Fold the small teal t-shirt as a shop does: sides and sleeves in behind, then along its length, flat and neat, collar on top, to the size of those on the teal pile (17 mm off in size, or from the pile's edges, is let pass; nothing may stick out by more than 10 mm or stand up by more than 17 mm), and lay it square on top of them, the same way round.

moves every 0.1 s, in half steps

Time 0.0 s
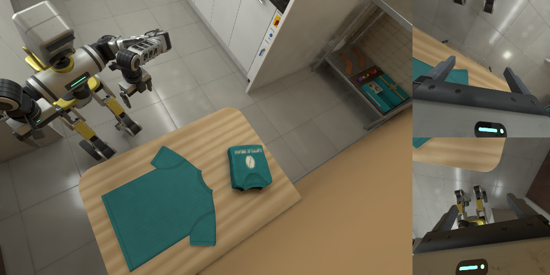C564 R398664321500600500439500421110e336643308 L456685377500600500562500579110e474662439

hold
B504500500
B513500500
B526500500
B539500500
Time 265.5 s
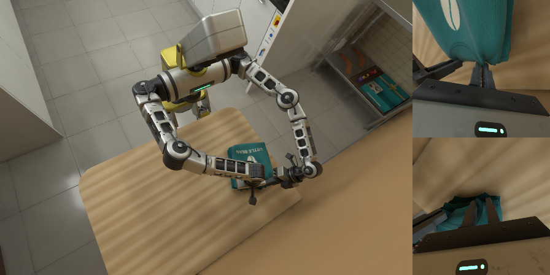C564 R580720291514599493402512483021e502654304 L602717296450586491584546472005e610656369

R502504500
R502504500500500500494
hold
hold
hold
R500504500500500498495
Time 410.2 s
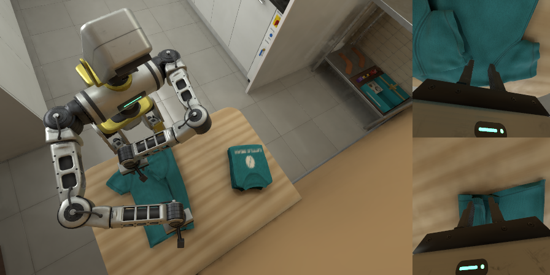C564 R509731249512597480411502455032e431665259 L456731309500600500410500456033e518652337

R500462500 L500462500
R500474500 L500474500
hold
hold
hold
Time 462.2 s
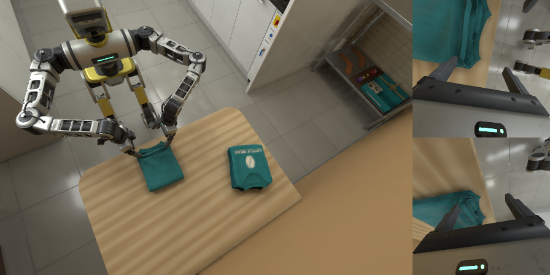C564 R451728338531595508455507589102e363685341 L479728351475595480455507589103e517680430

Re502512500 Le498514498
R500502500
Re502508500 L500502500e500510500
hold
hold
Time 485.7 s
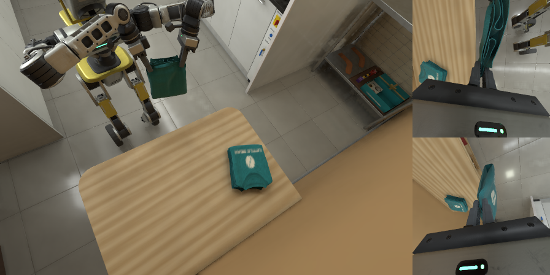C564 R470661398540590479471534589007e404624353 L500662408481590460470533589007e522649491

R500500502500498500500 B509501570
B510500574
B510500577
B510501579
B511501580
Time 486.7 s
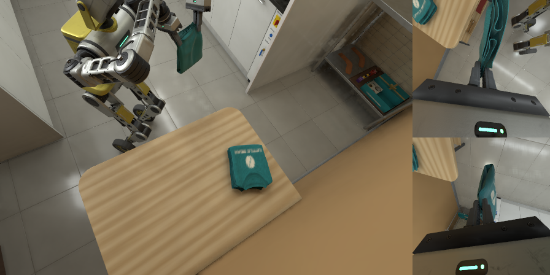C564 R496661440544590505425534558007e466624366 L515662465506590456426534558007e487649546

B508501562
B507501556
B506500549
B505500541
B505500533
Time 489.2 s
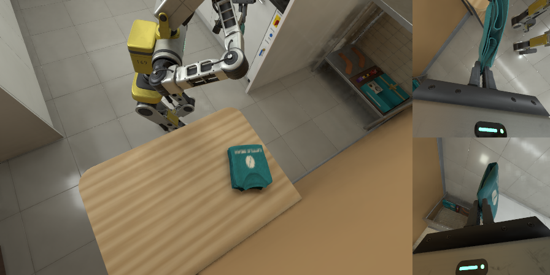C564 R559661457542589515414534539007e546624378 L572661485516590459415534540007e527649558

B508500464
R500500498 L500500498 B510500455
R500500498500502500500 B512499448
B513499441
L502500498 B514499435
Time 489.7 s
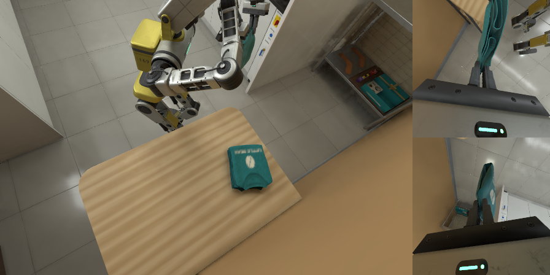C564 R566661440544589507423534555007e539624365 L584661465509590457423533554007e553649545

B515499429
R500500498 B516499426
B516499423
B516499421
B516499420
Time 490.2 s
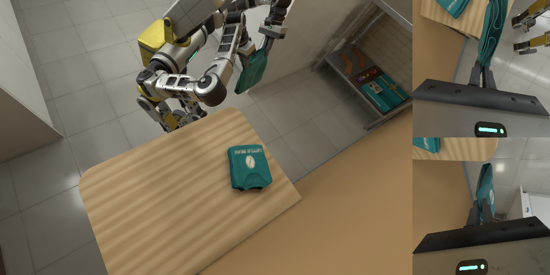C564 R571661411544589494442534574007e523624347 L595662431496590456442533574007e588649516

B517499421
B516499424
B515499427
B515499430
B514499435
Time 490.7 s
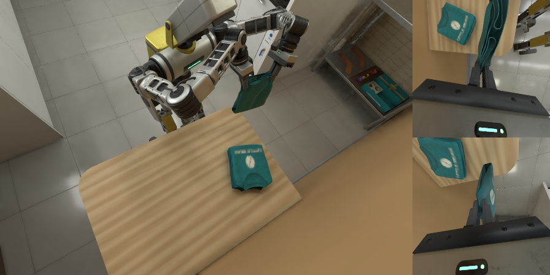C564 R567661386541589483464534587007e503624335 L596662398484590459463533587007e614649478

L500500500 B512499442
B510499449
R500498502 B509500457
B508500466
L502500502 B506500474
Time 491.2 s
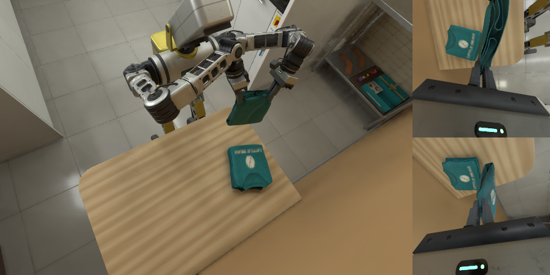C564 R560661366536590474483534593007e489624331 L591662372476590463482533593007e624649451

B503500483
R500500502
L500500504
hold
L500500500
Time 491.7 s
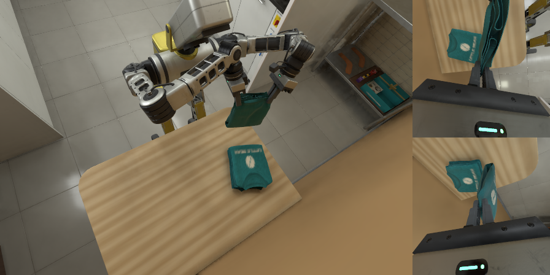C564 R559661364536589473485534593007e487624330 L590662369475590464485533593007e625649447

hold
hold
hold
hold
hold
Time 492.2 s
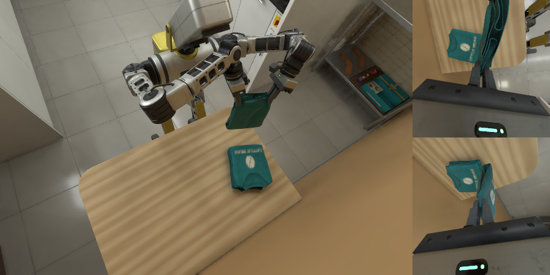C564 R559661363536589473485534593007e486624330 L590662369475590464485533593007e625649447

hold
hold
hold
hold
hold
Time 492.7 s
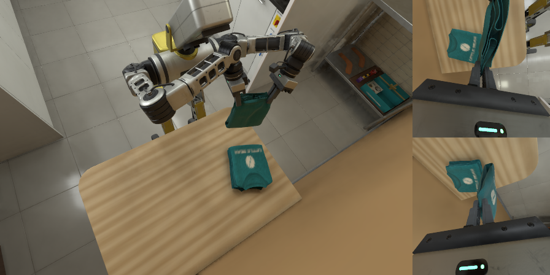C564 R559661363536589473485534593007e486624330 L590662369475590464485533593007e625649447

hold
hold
hold
hold
hold
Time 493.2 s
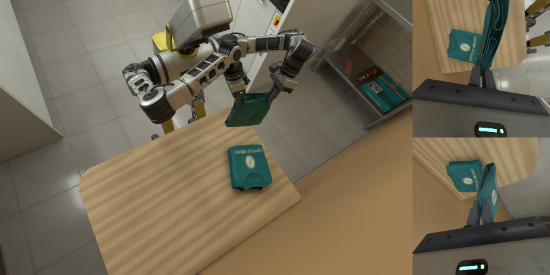C564 R559661363536589473485534593007e486624330 L590662369475590464485533593007e625649447

hold
hold
hold
hold
hold
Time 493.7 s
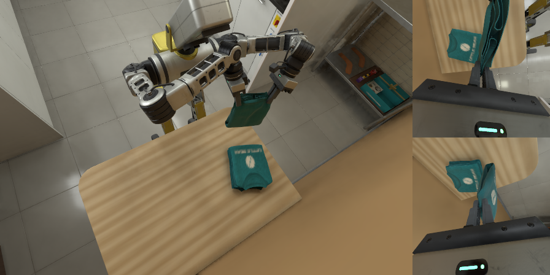C564 R559661363536589473485534593007e486624330 L590662369475590464485533593007e625649447

hold
hold
B509500500
B523500500
B537500501
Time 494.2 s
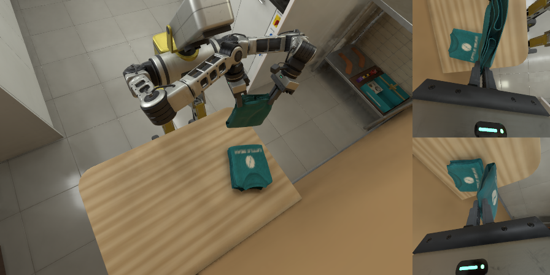C564 R560661362536589473485534593007e489624327 L591661367475590463485534593007e627649443

B541500501
B534500500
B518500500
hold
hold
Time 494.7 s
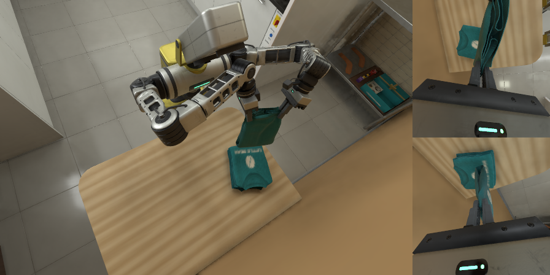C564 R569661347536590473485533593007e496624314 L600662352475590464485533593007e635649431

hold
hold
hold
hold
hold
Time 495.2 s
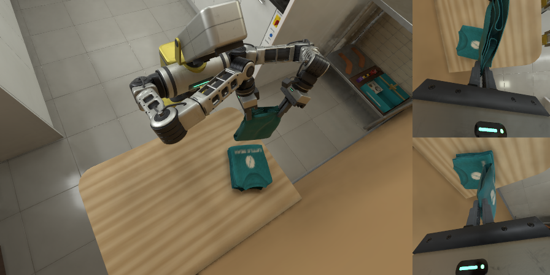C564 R568661348536589473485534593007e496624315 L599661353475590464485533593007e634649431

hold
hold
hold
hold
hold
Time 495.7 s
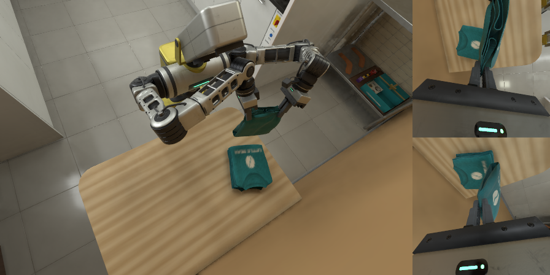C564 R568661348536589473485534593007e496624315 L599662353475590464485533593007e634649431

hold
hold
hold
hold
hold
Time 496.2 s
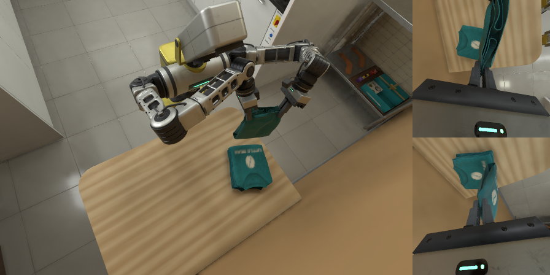C564 R568661348536589473485534593007e496624315 L599662353475590464485533593007e634649431

hold
hold
hold
hold
hold
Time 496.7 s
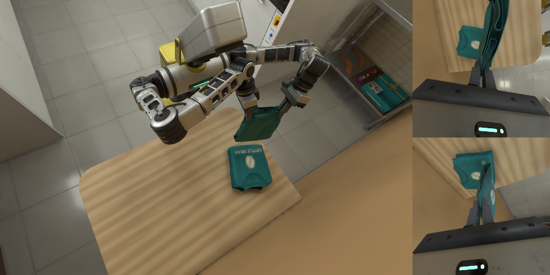C564 R568661348536589473485534593007e496624315 L599662353475590464485533593007e634649431

hold
hold
hold
hold
hold
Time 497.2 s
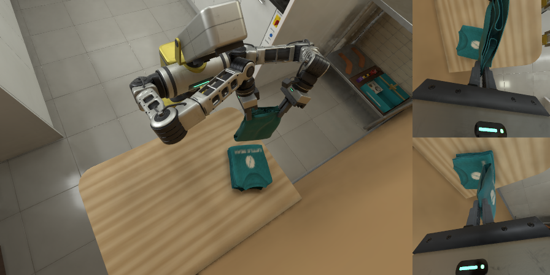C564 R568661348536589473485534593007e496624315 L599662353475590464485533593007e634649431

hold
hold
hold
hold
hold
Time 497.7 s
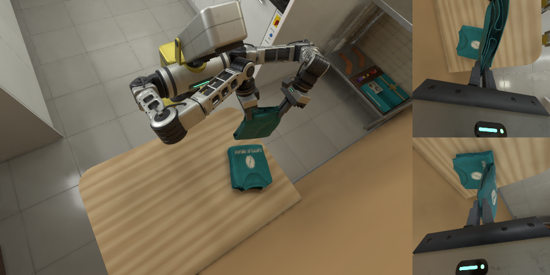C564 R568661348536589473485534593007e496624315 L599662353475590464485533593007e634649431

hold
hold
R500516502502500500500 L500514502502500500500
R500530504506498502500 L498530504504500502500
R500536502508498502500 L498536502506500502500
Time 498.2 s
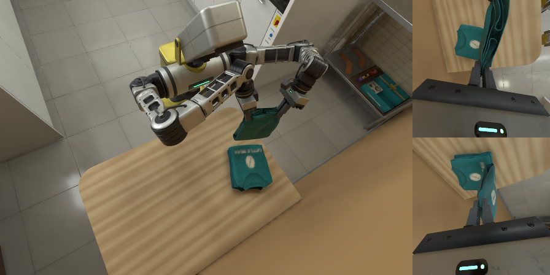C564 R568665348535590475484532594007e496626314 L599665354475590465484532593007e635650432

R500534502508500500500 L500534502508500502500
R500532500508500500500 L500532502508500502500
R500530500508500502500 L500530502508500502500
R500530500508500502500 L500530500508500502500
R500530502508500502500 L500530500508500502500
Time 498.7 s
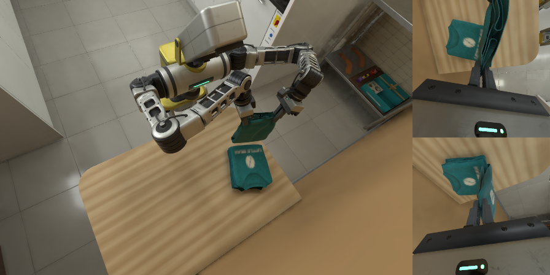C564 R568674349535592482484524596007e496632310 L599674354473592472484525596007e635652432

R500532500508500502500 L500530498508500500500
R500532496508500502500 L500530496508500500500
R500528494510500502500 L500528494510500502500
R502522492510500502500 L502522492510500502500
R502514486510500502500 L502514488510500502500
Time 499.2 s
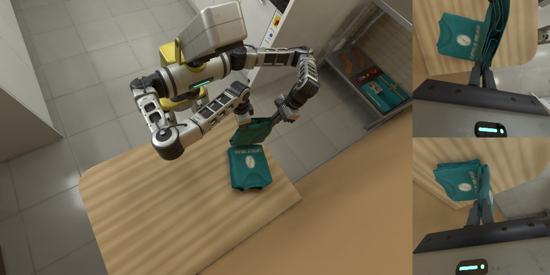C564 R568682347533594490483516597007e495638307 L599681353472594480483516597007e635654428

R503508480512500502500 L503508482512500502500
R503504474514500502500 L503506474514500502500
R505502470514500502500 L505504468514500504500
R505504468514502502500 L505504468514500504500
R505504468514502502500 L505504470514500502500e491486452
